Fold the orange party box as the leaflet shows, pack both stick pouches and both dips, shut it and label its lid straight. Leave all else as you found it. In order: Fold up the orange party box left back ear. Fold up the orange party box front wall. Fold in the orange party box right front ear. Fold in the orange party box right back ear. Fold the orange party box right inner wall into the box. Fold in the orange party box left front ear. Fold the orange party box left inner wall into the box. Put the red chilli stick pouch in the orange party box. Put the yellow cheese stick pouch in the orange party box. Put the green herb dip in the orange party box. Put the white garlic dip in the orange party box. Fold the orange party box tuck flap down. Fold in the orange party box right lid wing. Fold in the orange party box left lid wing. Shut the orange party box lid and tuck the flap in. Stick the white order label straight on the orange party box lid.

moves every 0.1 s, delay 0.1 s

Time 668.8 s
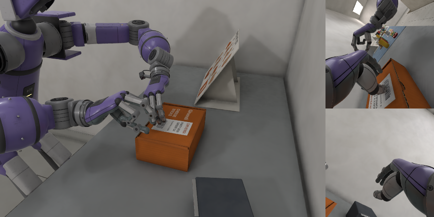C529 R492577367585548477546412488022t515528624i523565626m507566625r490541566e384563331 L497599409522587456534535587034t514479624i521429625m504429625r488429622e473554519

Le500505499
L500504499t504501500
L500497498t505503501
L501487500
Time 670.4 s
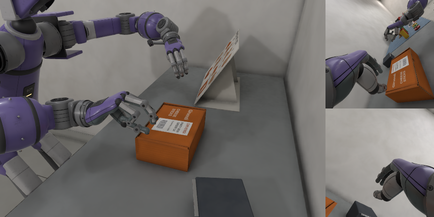C529 R492577367585548477546412488022t515528624i523565626m507566625r490541566e384563331 L516576457528586458497544590032t515477624i521429625m504429625r488429622e454549552

L508493519
hold
hold
hold
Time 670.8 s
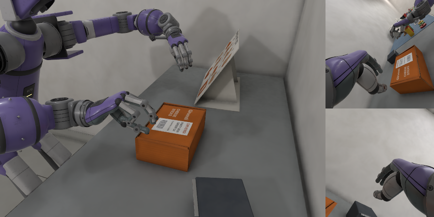C529 R492577367585548477546412488022t515528624i523565626m507566625r490541566e384563331 L518574462528586458494545589032t515477624i521429625m504429625r488429622e452549554

hold
hold
L500500500
hold
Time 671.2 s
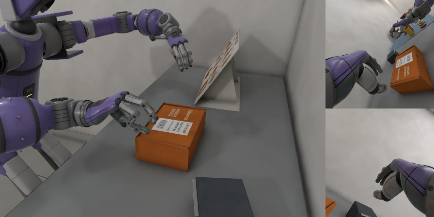C529 R492577367585548477546412488022t515528624i523565626m507566625r490541566e384563331 L518574462528586458494545589032t515477624i521429625m504429625r488429622e452549554

hold
hold
hold
hold
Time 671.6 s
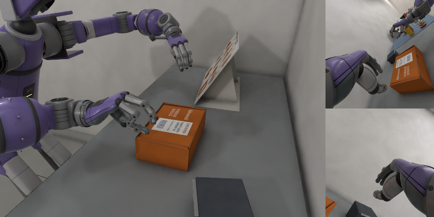C529 R492577367585548477546412488022t515528624i523565626m507566625r490541566e384563331 L518574462529586458494545589032t515477624i521429625m504429625r488429622e452549554

done
